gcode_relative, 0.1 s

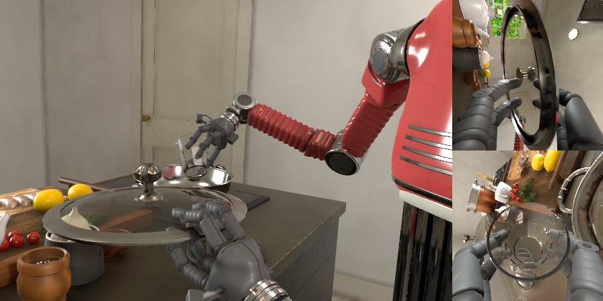R 385 -577 170, 70 47 -55, -14 -66 -74, 64, tips 19 -40 146, 18 41 146, -18 39 146, -18 -37 146. L 490 -60 174, 46 -80 39, -19 34 92, 18, tips 19 16 146, 18 -18 146, -18 -17 146, -18 17 146. Camera 589 512 379, -25 -95 -17, -97 25 4

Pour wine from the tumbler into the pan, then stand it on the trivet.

T1 G91 G1 X-1.8 Y11.2 Z-3.7 A-2.5 B-1.8 C2.7 S49.3
T2 G91 G1 X0.0 Y0.0 Z0.0 A0.0 B0.0 C0.0 S3.3
